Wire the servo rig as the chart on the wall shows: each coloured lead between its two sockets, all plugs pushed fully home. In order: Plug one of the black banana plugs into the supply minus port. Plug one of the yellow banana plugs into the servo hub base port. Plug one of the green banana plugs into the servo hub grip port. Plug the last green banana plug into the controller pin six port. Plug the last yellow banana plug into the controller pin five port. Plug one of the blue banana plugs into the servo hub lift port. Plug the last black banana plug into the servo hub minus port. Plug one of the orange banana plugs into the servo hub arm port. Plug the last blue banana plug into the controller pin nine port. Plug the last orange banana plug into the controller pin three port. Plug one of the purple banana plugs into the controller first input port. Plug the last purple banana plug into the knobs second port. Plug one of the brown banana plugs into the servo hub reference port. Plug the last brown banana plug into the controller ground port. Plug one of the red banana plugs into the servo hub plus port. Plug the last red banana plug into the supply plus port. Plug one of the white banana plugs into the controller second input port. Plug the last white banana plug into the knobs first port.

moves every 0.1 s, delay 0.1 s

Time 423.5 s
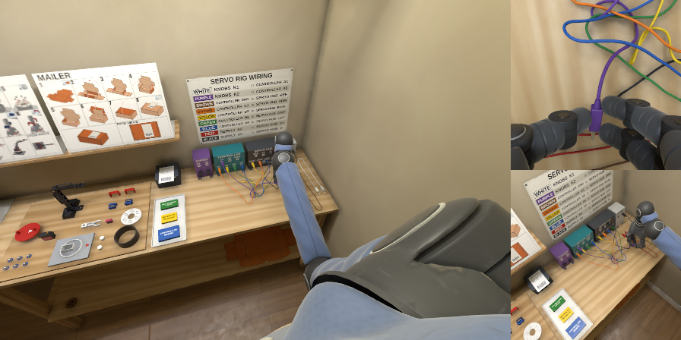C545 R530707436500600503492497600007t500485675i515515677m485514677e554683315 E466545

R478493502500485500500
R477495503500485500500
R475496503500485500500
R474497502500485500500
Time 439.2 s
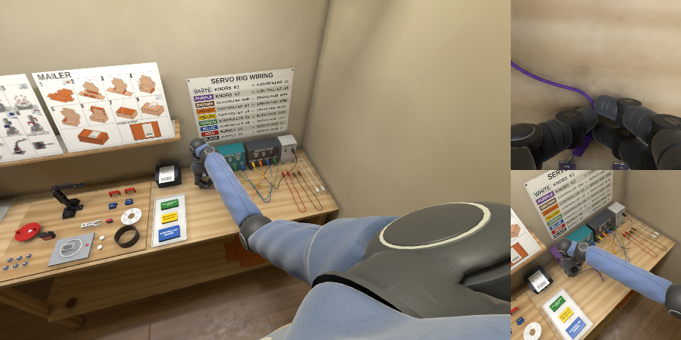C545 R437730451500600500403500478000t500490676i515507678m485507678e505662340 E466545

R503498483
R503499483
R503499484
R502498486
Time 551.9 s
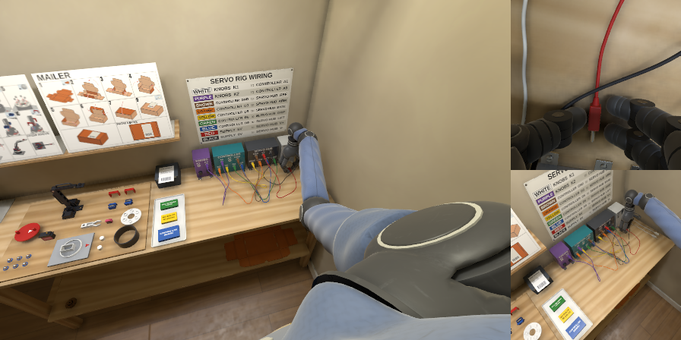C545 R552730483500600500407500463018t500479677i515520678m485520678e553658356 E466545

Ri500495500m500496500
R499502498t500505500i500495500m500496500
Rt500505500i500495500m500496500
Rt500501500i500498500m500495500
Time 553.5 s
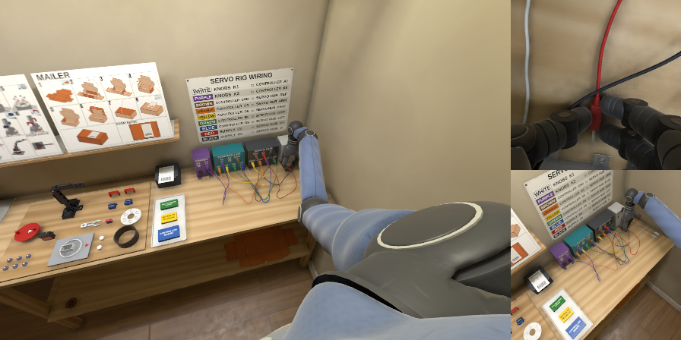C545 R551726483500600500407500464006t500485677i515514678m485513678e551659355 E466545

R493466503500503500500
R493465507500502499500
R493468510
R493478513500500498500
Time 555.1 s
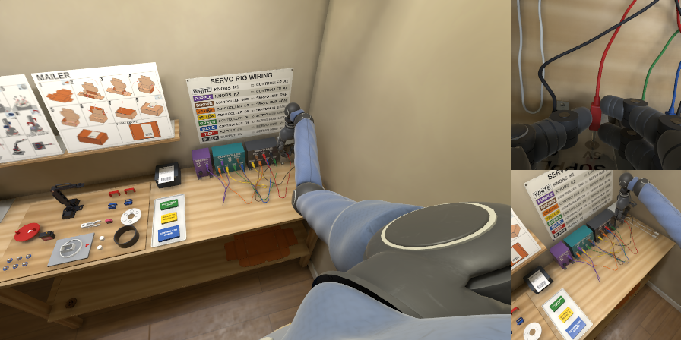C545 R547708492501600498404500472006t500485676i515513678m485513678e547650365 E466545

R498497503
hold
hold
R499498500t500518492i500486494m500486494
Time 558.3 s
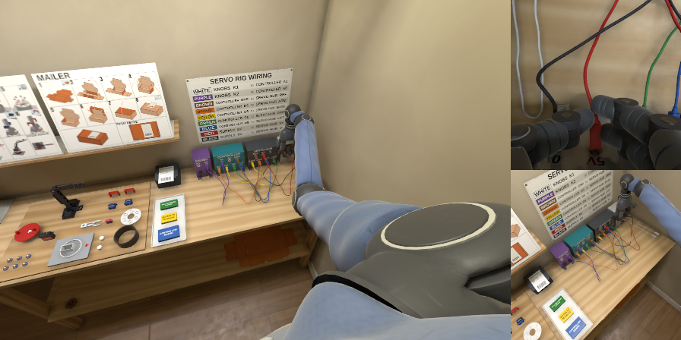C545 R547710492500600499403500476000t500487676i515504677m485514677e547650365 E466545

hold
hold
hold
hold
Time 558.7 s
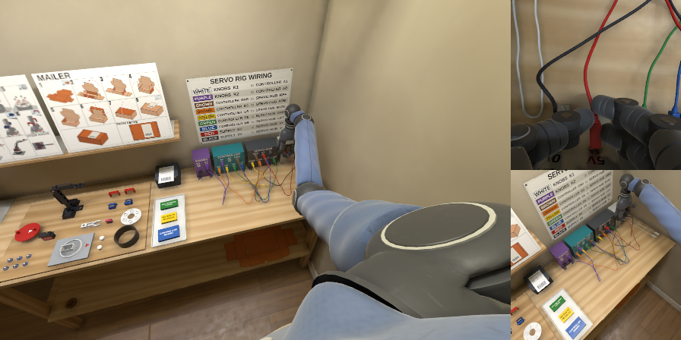C545 R547709492500600499403500476000t500487676i515504677m485514677e547650365 E466545

R497497503
hold
hold
R496495502
hold
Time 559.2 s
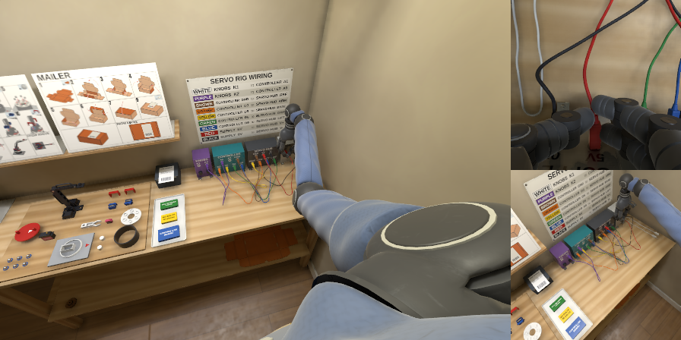C545 R547710492500600499403500476000t500487676i515505677m485514677e547650365 E466545

hold
hold
hold
R498497500
R500498497
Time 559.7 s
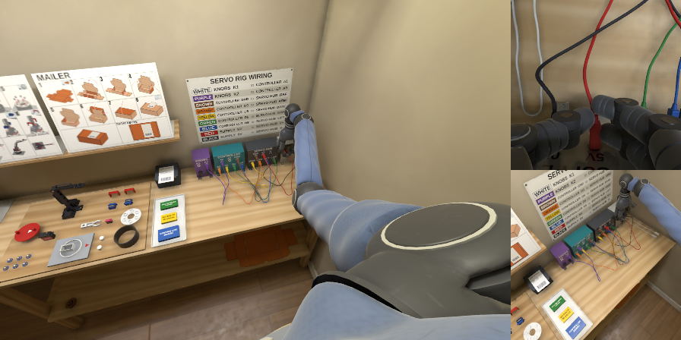C545 R546709492500600499403500476000t500487676i515505677m485514677e547650365 E466545

R500498497501499500500t500519490i500489493m500486494
Rt500504497i500503498m500497498
R499498498t500493501i500513501m500505501
Rt500491501i500513501m500506501
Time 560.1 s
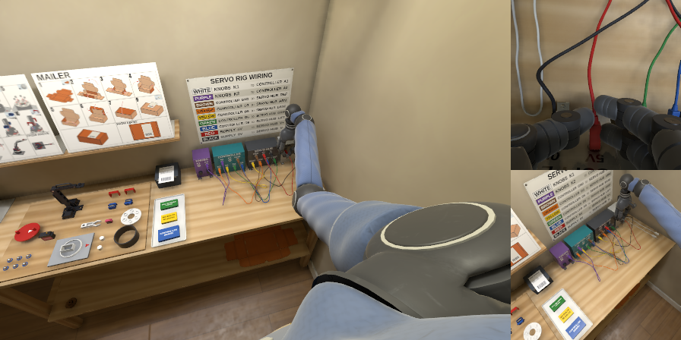C545 R547710491500600500403500475003t500486676i515509677m485515677e547651364 E466545

Rt500491501i500512501m500506501
Rt500495501i500506501m500503501
Rt500499500i500501500
Rt500501500
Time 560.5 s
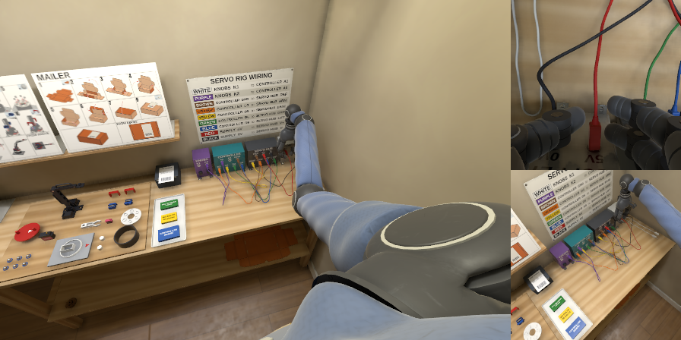C545 R547710491500600500403500475020t500478677i515520678m485520678e547651364 E466545

Rm500499500
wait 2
R500495497
R501484493
R502474489500502500500
R504476487500508500500
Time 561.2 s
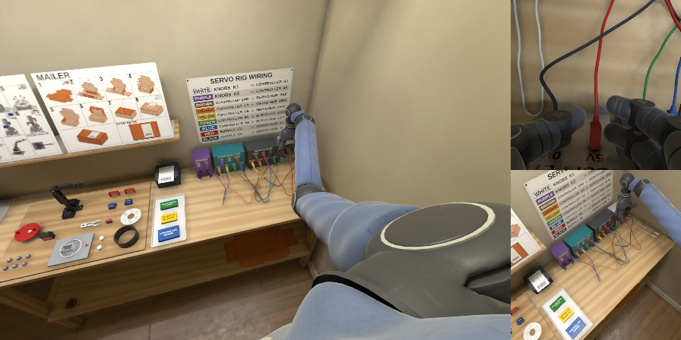C545 R547707490500600500403500475019t500479677i515520678m485520678e546652363 E466545

R505485486500514500500
R506493487500517500500
R506497489499518500500
R506499489499518500500
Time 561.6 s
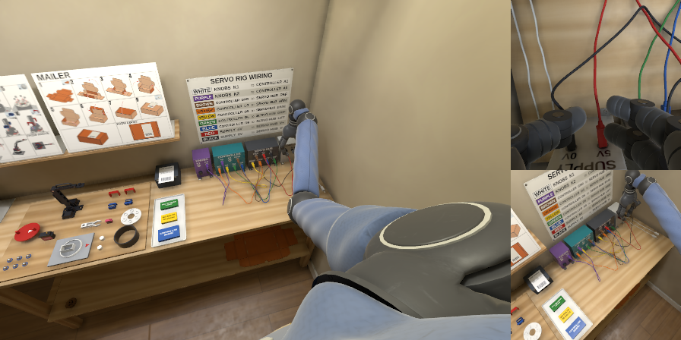C545 R550700486499600501400499493019t500479677i515520678m485520678e543656359 E466545

R506498489500519500500t500496500i500504500m500504500
R505498489500519500500t500488500i500512500m500512500
R506498489500518500500t500484500i500516500m500517500
R506498489500518500500
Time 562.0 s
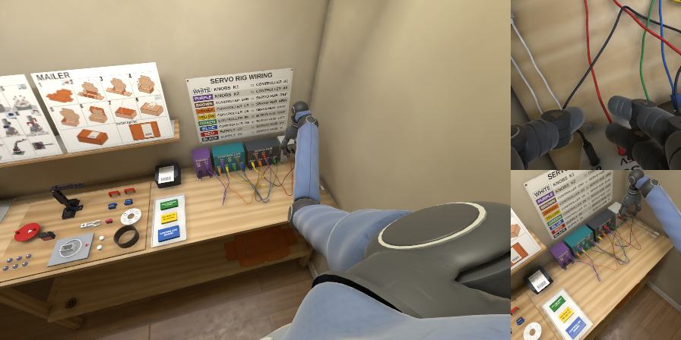C545 R552700481499600500403499522026t500475677i515523678m485523678e544660354 E466545

R506498489500518500500
R506498489500518500500
R506499489500518500500
R506498489500519500500
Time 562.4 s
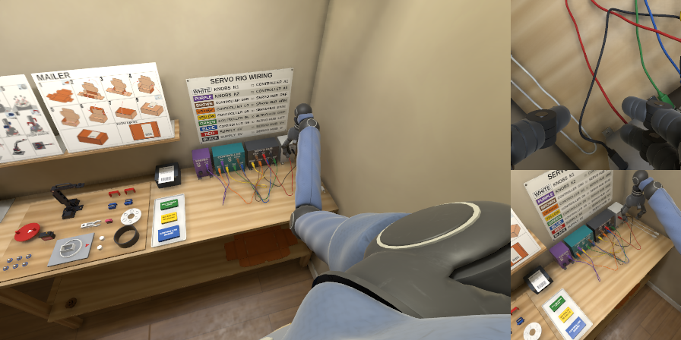C545 R555700477499600501413499549051t500462677i515536678m485537678e545663350 E466545

R506499489500519500500
R506499489500518500500
R505498489500518500500
R506498489500518500500
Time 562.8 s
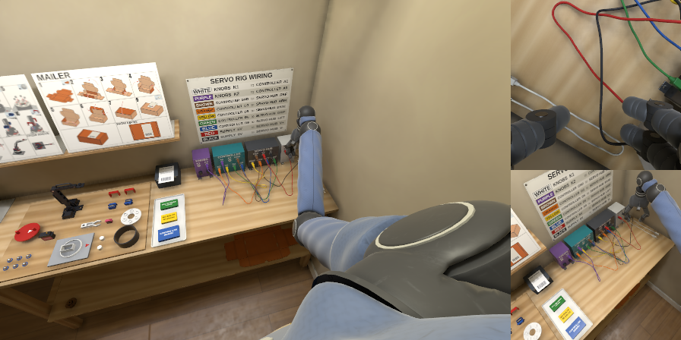C545 R558701473499600502430498572052t500462677i515536678m485537678e547666346 E466545

R506499489500518500500e511503494
R506498489500519501500e511503494
R506499489500519501500e509503495
R506499489500518500500e508503495
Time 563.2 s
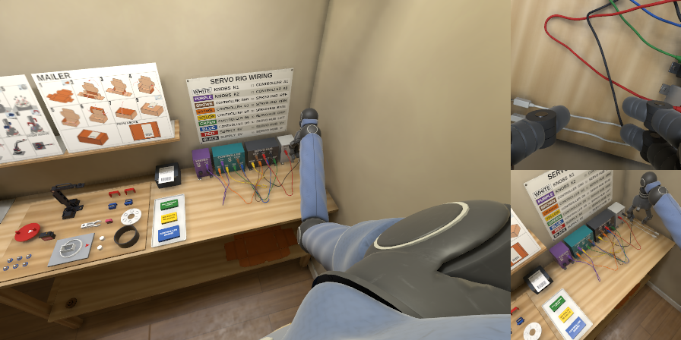C545 R561701468499600502454498589052t500462677i515536678m485537678e551669341 E466545

R506500489500518500500
R506502488499518500500
R506503488499518500500
R507504488500518500500
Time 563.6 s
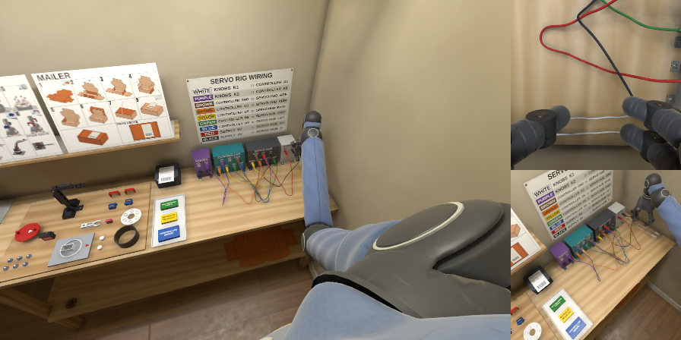C545 R563702464499600502481498598052t500462677i515536678m485537678e555672337 E466545

R507504488500518500500
R506503488499518500500
R506504488499519500500
R506504488500519500500
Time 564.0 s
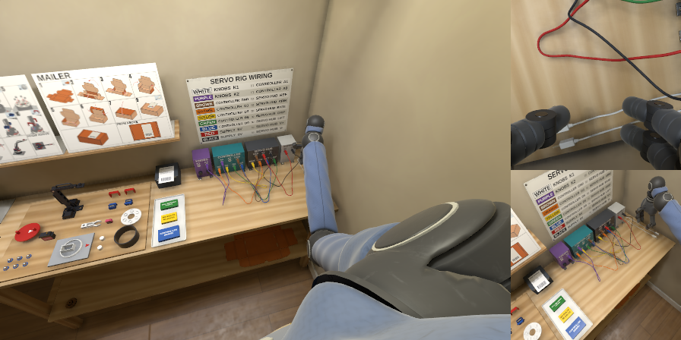C545 R566704459500600502509498600052t500462677i515536678m485537678e559674333 E466545

R506504488500518500500
R506504488499518500500
R506504488499518500500
R506504488500518500500
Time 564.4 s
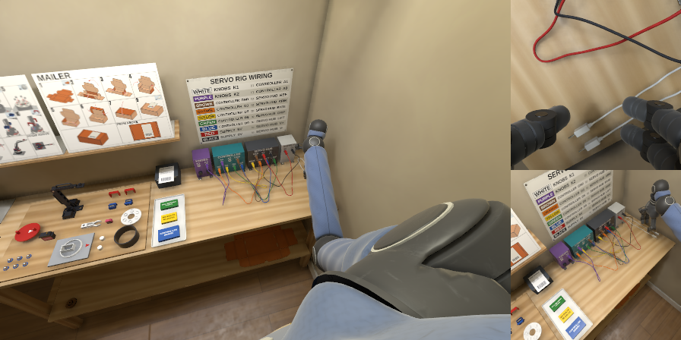C545 R569707455500600501537499593052t500462677i515536678m485537678e563676329 E466545

R506504488500518500500
R507504488499518500500
R507504488499519500500
R506503488500519501500
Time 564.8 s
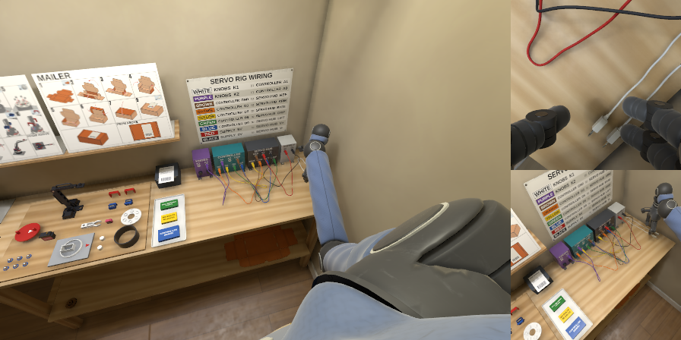C545 R572710450500600501562499579052t500462677i515536678m485537678e567677325 E466545

R505503489500517501500
R503502492500510500500
hold
hold
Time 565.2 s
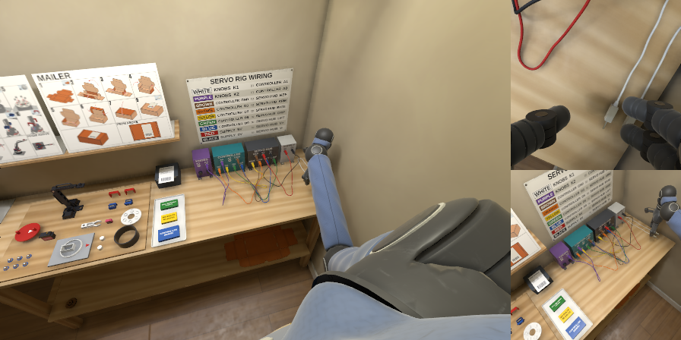C545 R575711446500600501579500562052t500462677i515536678m485537678e570678322 E466545

hold
R503501494500508500500
R506503490499516500500
R507504488499518500500
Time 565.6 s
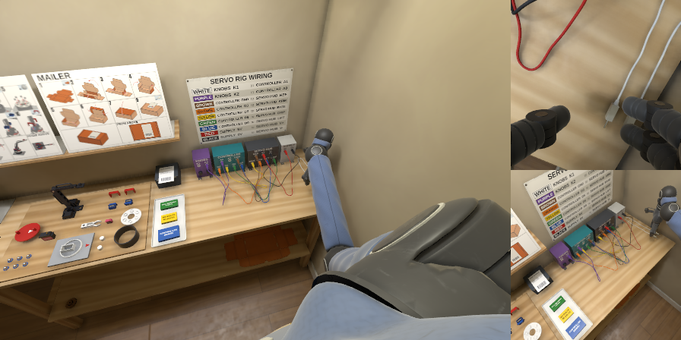C545 R575712445500600501582500557052t500462677i515536678m485537678e571678321 E466545

R506504488500518500500
R505503490500515500500
R503501493500510500500
R502499496500505500500
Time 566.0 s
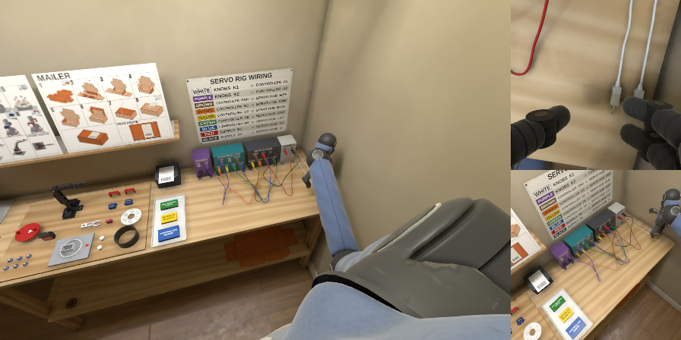C545 R578714441500600500594500534052t500462677i515536678m485537678e575679318 E466545

hold
R500498499
hold
R499499500
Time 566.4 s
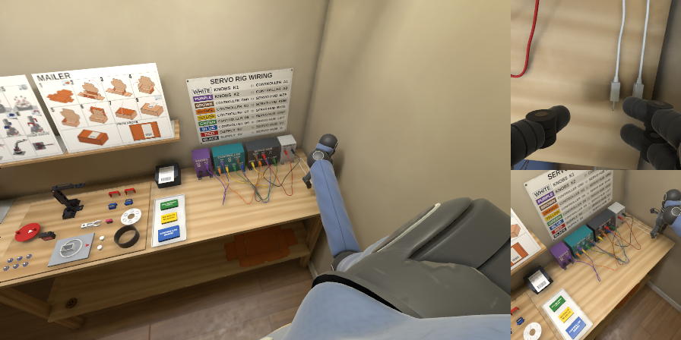C545 R578715440500600500595500530052t500462677i515536678m485537678e576679317 E466545

R500505504
R501513508500501500500
R501518508
R500520506
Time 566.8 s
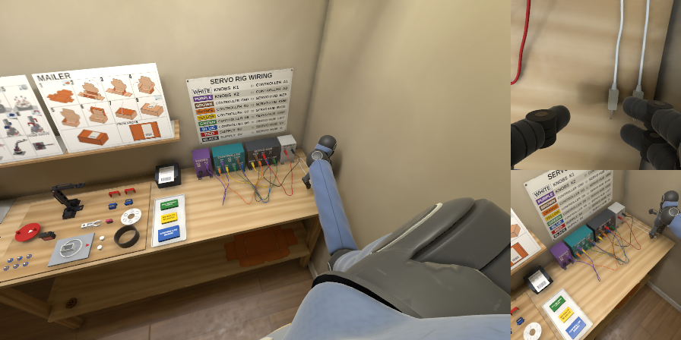C545 R579719443500600499596501529052t500462677i515536678m485537678e573679319 E466545

R500518502501501500500
R500514500
R500510499
R500508498
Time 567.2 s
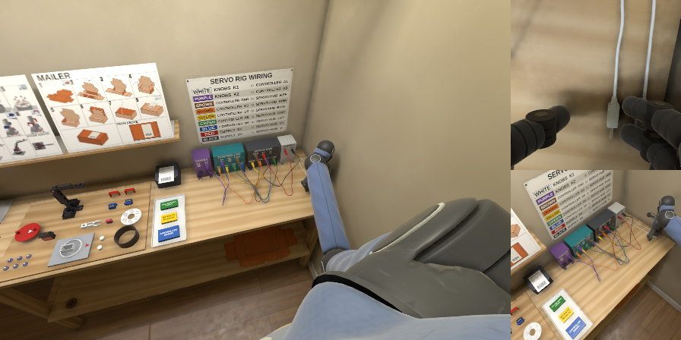C545 R579727444499600500596501528052t500462677i515536678m485537678e568679320 E466545

R500504498
hold
R499499499
Rt500505500i500495500m500495500
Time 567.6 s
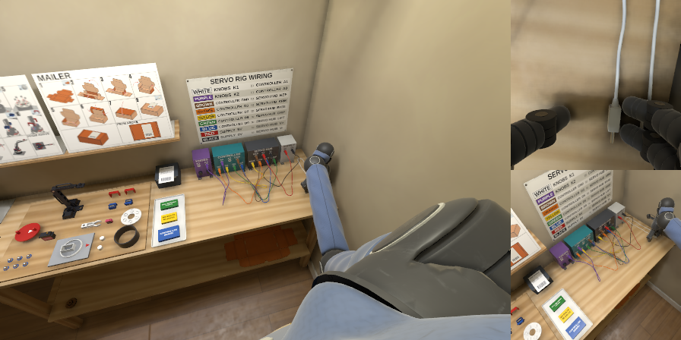C545 R579730444500600500596500528052t500462677i515536678m485537678e567680320 E466545

Rt500512500i500488500m500488500
Rt500512500i500488500
R500499499500500500500t500512500i500487500m500488500
Rt500502499i500498499m500498499
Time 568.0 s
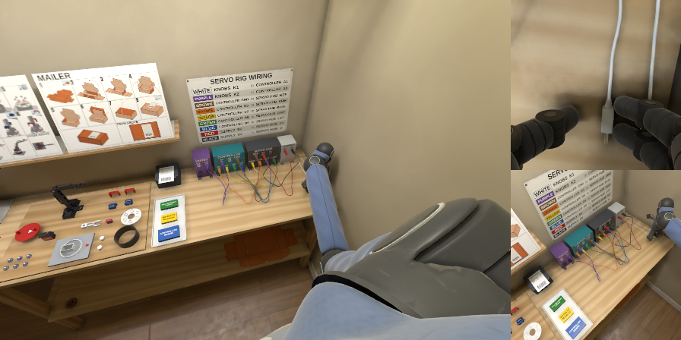C545 R579730444500600500596500528031t500473677i515526678m485527678e567680320 E466545

Rt500505499i500496499m500496499
Rt500508497i500494498m500494498
Rt500509498i500493499m500493499
Ri500494499m500494499
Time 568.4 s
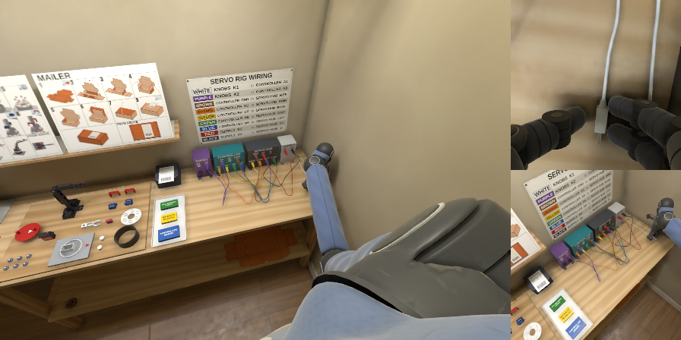C545 R579730444500600500596500528018t500480675i515520677m485522677e567680320 E466545

R499498499500498500500t500504499i500496499m500496499
R499499499500497500500t500495502i500503501m500501501
R499501499t500497502i500501501
R499501499t500500501i500499501m500500501
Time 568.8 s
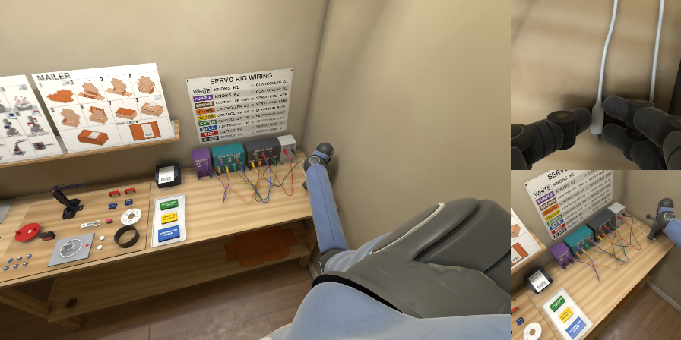C545 R579730444500600500595500531012t500483675i515517677m485518676e566680320 E466545

Rt500503500i500498500m500499500
R500502499t500504499i500496499m500497499
Rt500505498i500495499m500496499
hold
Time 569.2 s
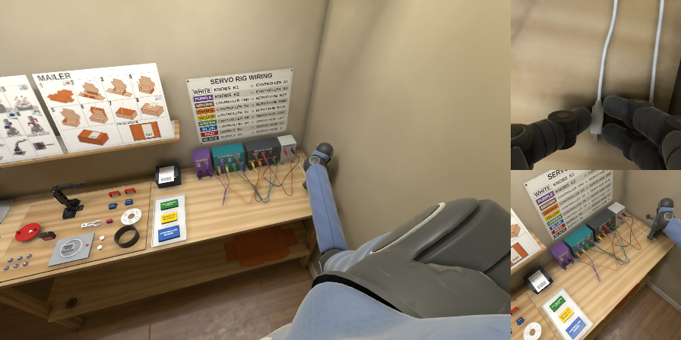C545 R579730445500600500595500531009t500485675i515516677m485517676e566680320 E466545

hold
R500499497500499500500t500502500i500499500m500499500
R501498497500498500500t500499500i500501500m500501500
R501497498
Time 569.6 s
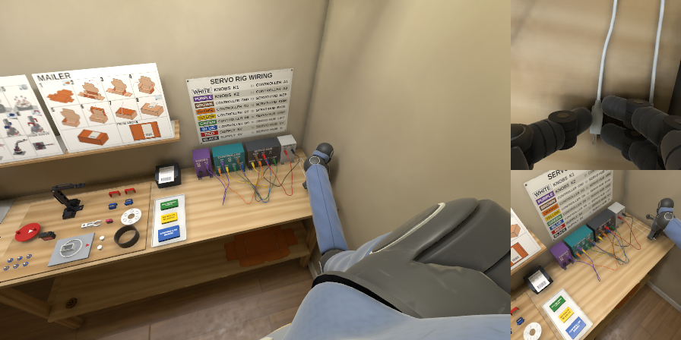C545 R579730444500600500595500532008t500485675i515515677m485516677e566680320 E466545

R500498498t500497501i500502501m500502501
R500499498t500501500i500499500m500500501
R500500498
Rt500502500i500498500m500499500
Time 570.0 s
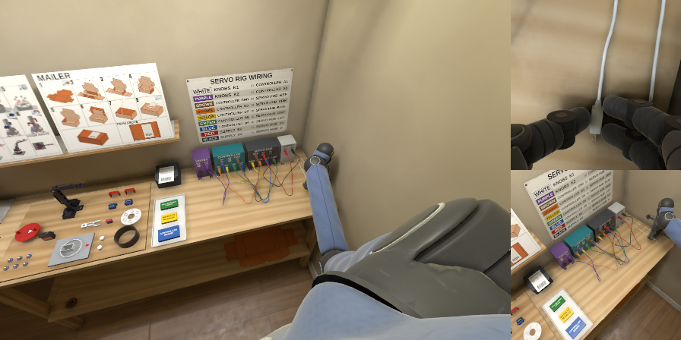C545 R579730444500600500595500532010t500483675i515516677m485517677e566680319 E466545

Rt500503500i500498500m500498500
Rt500503499i500497499
Rt500504499m500497499
Rt500504498i500496499
Rt500505498m500497499
Rt500503499i500497499m500498499
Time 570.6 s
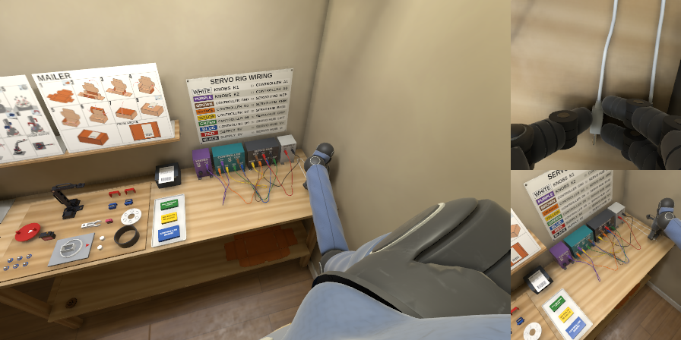C545 R579730444500600500595500532008t500485675i515515677m485516677e566680319 E466545

R500499499t500501500i500499500m500499500
R500498499t500499500i500501500m500501500
Rt500497500i500503500m500503500
Rt500497500i500503500m500503500
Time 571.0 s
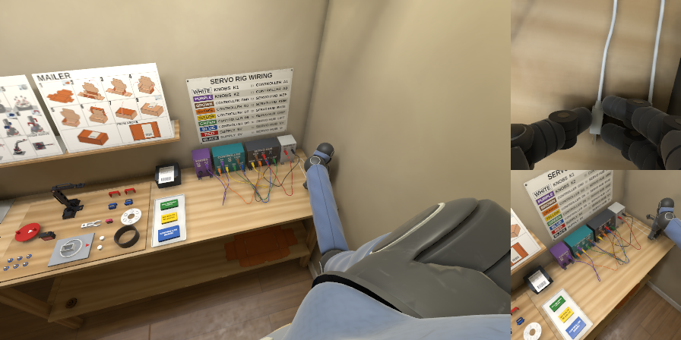C545 R579730444500600500595500532009t500484675i515515677m485516677e566680319 E466545

R499497498
Ri500502500
Rt500498500
Rt500497501i500502501m500501501
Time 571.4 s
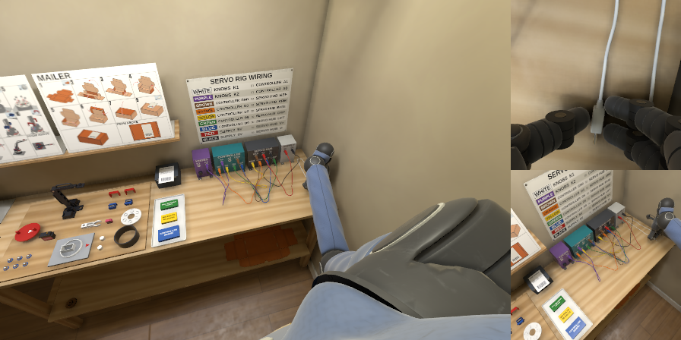C545 R579730444500600500595500532014t500482675i515518677m485519677e567680319 E466545

Rt500497501i500502501m500502501
Rt500497501
R500498499
R501498499500501500500i500501500
R502498498500502500500
R501498497
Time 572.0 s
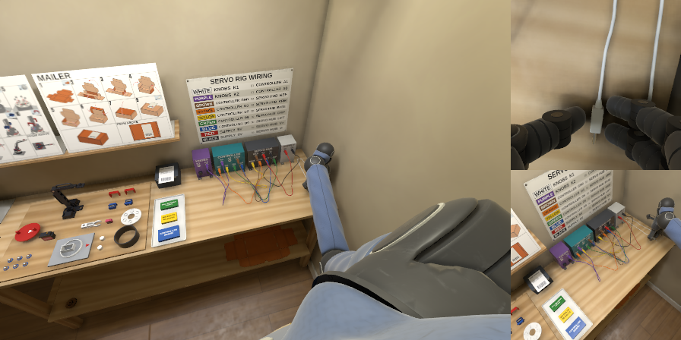C545 R579730444500600500595500531020t500478676i515520678m485520678e567680319 E466545

R500499497
R500500498
R500501498
R500502498t500504500i500496500m500496500
hold
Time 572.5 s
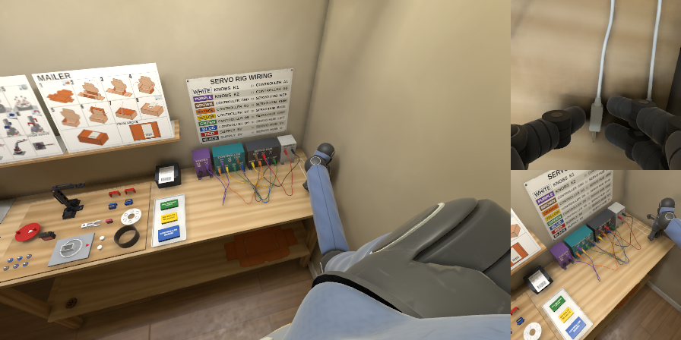C545 R580730444500600500595500531020t500478676i515520678m485520678e567680319 E466545

hold
Rt500504500i500496500m500496500
Rt500504500i500496500m500496500
Rt500504500i500496500
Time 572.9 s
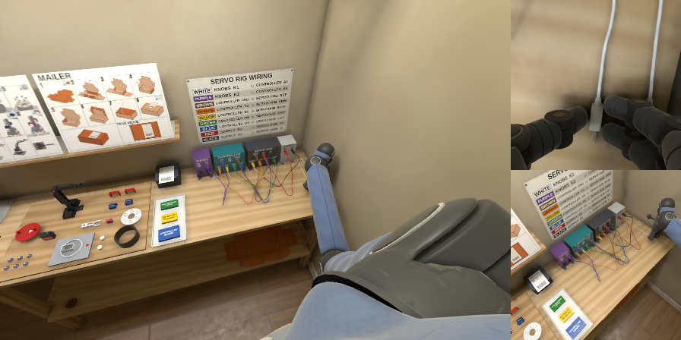C545 R580730444499600500595501531014t500480676i515517678m485516678e567680319 E466545

Rt500505500i500496500m500496500
Rt500501500i500499500m500496500
Ri500501500m500496500
Rt500504498i500498499m500499499
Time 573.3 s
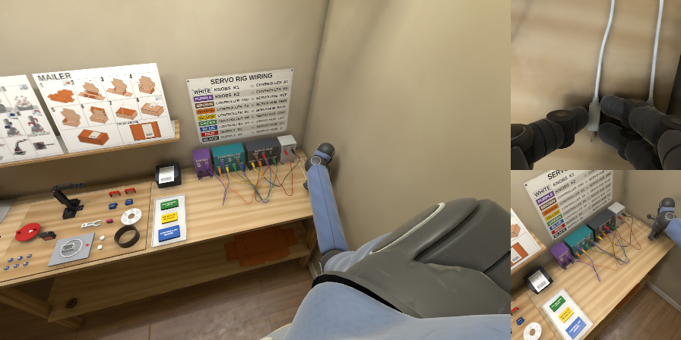C545 R580730444499600499595501531009t500481677i515514678m485513678e567680320 E466545

Rt500507497i500495498m500498498
Rt500510497i500493498m500497498
Rt500509497i500494498m500496498
hold
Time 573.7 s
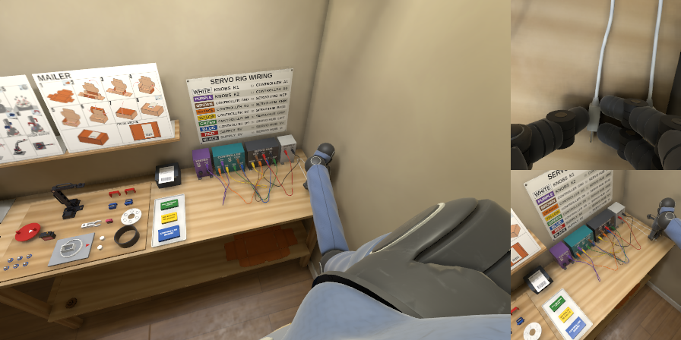C545 R580730444499600499595501531008t500482676i515513677m485512677e567680320 E466545

hold
R500494498t500512496i500492497m500492497
R500486497501498499500t500514494i500490496m500491496
R499480494501494499500
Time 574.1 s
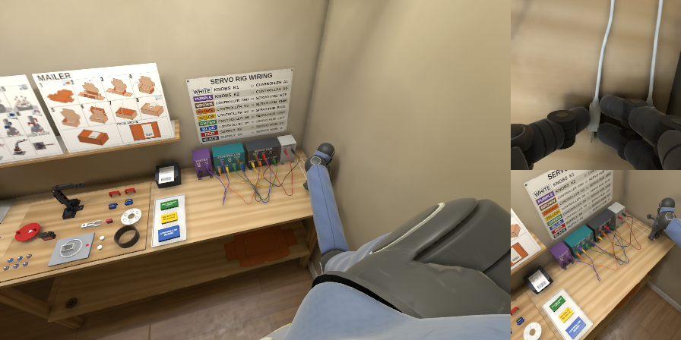C545 R580729443499600499595501531007t500483676i515513678m485512677e567680319 E466545

R497479489501490500500t500511496i500491497m500492497
R497477487502488500500t500509497i500492497m500493498
R497477487502487500500t500511496i500491497
R497479488501487500500t500513495i500490496m500491497
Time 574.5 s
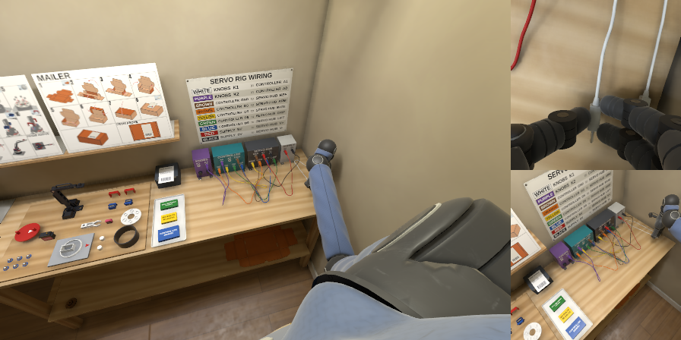C545 R579720440500600502590499543007t500483676i515513678m485512677e571681315 E466545

R496479489501487501500i500489496m500490496
R494479489503486500500
R493478489504484499500t500513494e498504491
R492478489504483499500e496504492
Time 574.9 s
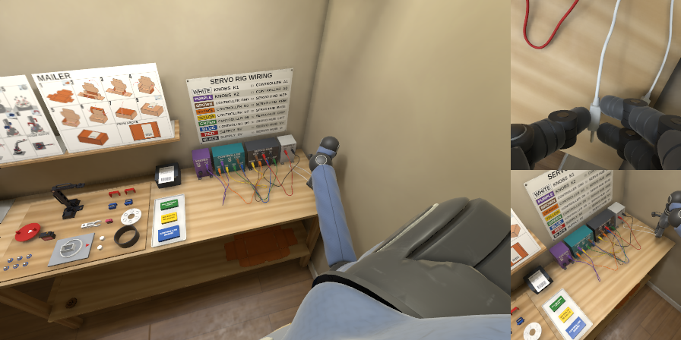C545 R577712435499600506579497561006t500484676i515513678m485512677e571683310 E466545

R491478490505483500500e491504492
R490479489505483500500e488504491
R490478489505483499500e487505492
R490479489505483499500e485505493
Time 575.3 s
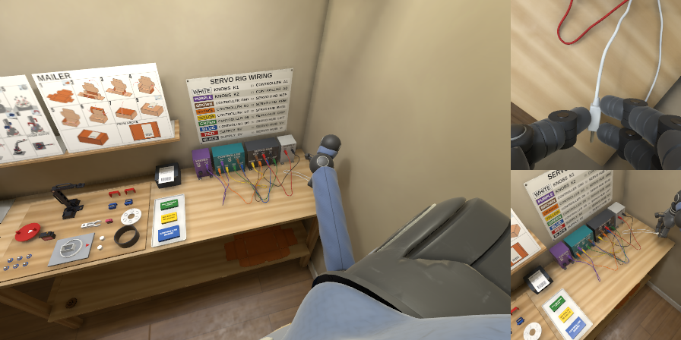C545 R573702431498599513560491579006t500484676i515513678m485512677e569685305 E466545

R491480490504483499500e484504494
R489481491504483498500
R487485492504483498500
R486489493503483497500
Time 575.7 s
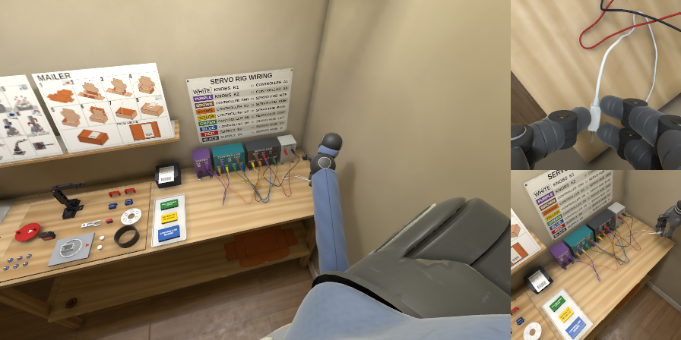C545 R568694428496598519537484592006t500484676i515513678m485512677e563687301 E466545

R484492493502483496500
R483493494502483496500t500511496i500490496m500492497
R483493494502483496500t500512495i500489495m500490496
R483493494502483496500t500513495i500488495
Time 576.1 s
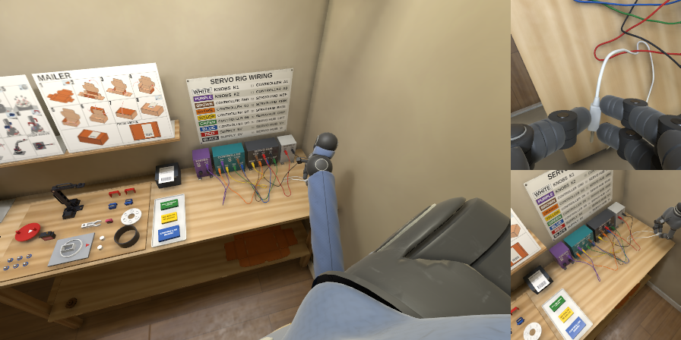C545 R562690425496598522510479597006t500484676i515513678m485512677e558688298 E466545

R483494494502483497500t500511496i500490496m500492497
R482493495502483497500t500513495i500489496m500491496
R482493495502483496500m500490496
R483494494502482496500
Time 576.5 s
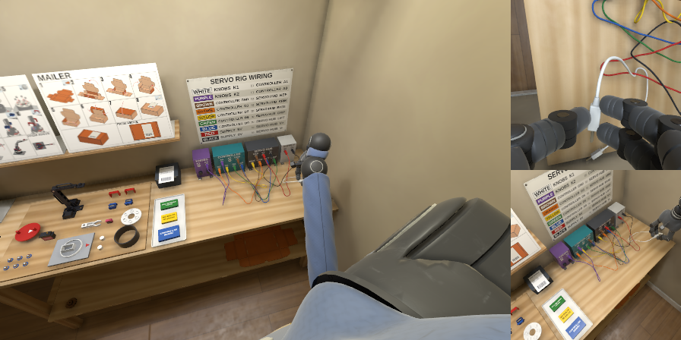C545 R554688424495597524483476596006t500483676i515513678m485512677e554689296 E466545

R484494494502482497500t500512495i500490496m500491497
R483493494502483497500t500513494i500489495m500490496
R482493494502483496500
R482494494502483496500
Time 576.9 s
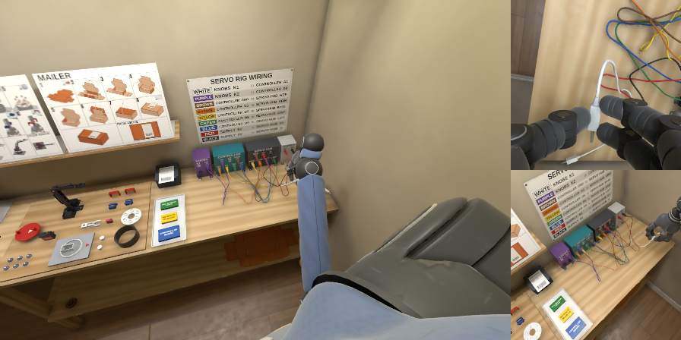C545 R547686421494597525457475587006t500483676i515513678m485512677e549689294 E466545

R481495495501483496500t500511496i500490496m500492497
R480496496501483496500t500513495i500489496m500491496
R479498496501483496500m500490496
R478499495501483496500
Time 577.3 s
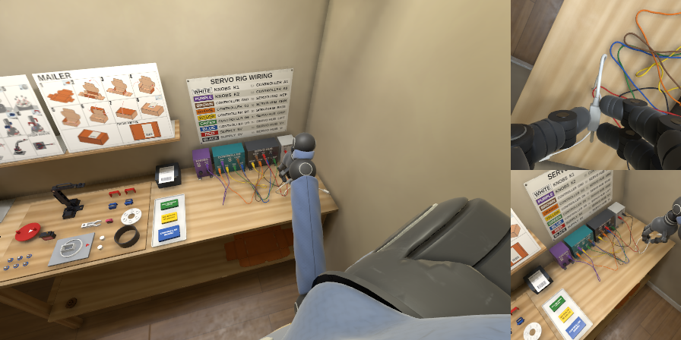C545 R538684420494597525434477571006t500483676i515513678m485512677e545690293 E466545

R479498495501483496500
R479498496501483496500
R478498496501483496500
R479499495501483496500
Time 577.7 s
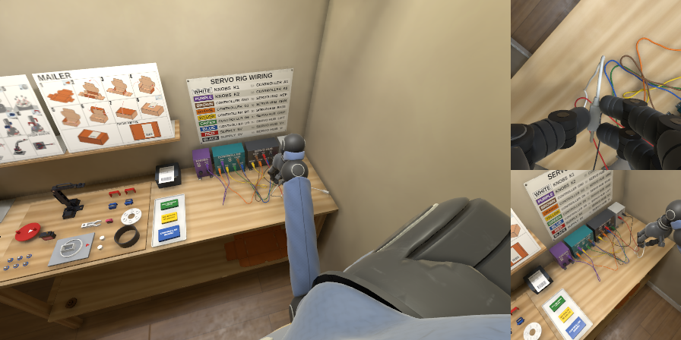C545 R529684418494597525416481551006t500483676i515513678m485512677e541690292 E466545

R479499495502482496500t500512495i500490496m500492497
R478498495502482496500t500513494i500489495m500491496
R478498496501483496500
R476499496501483496500t500511496i500490496m500492497
